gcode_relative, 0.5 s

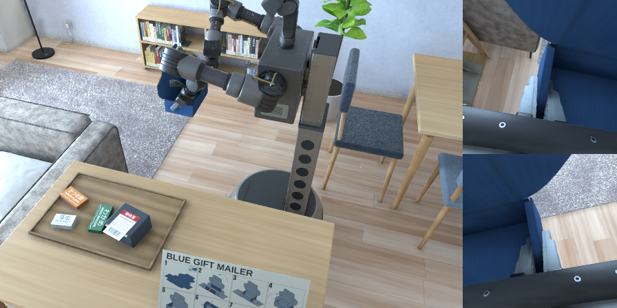R 549 -108 89, 62 -1 -78, -1 -100 1, 9. L 550 102 84, 61 -1 -79, -1 -100 0, 9. Base. Camera -148 1496 1227, 20 -70 -69, -96 -29 1

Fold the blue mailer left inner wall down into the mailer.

T1 G91 G1 X-0.4 Y1.2 Z-0.5 A0.0 B0.0 C0.0 S0.0
T2 G91 G1 X-0.6 Y1.1 Z0.0 A0.0 B0.0 C0.0 S6.6
M100 (base) 13.9 0.6 5.5
